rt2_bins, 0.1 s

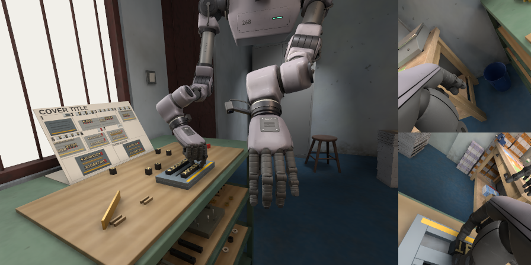R 397 -232 49, 0 0 -100, 47 88 0, 9, tips 15 29 124, 22 62 125, 5 45 63, -12 43 55, -28 40 51. L 622 -38 105, 0 0 -100, -100 0 0, 96, tips 15 12 123, 26 -105 124, 5 -106 125, -16 -106 122, -40 -102 103. Base. Camera 990 -59 292, -95 -25 -21, -24 97 -5

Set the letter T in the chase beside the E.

0 128 128 133 128 128 128 220 128 126 128 128 131 128 128 128 129 128 128 129 128 128 129 128 128 128 128 128 128 0 128 128 128 128 128 128 128 128 128 128 128 128 128 128 128 128 128 128
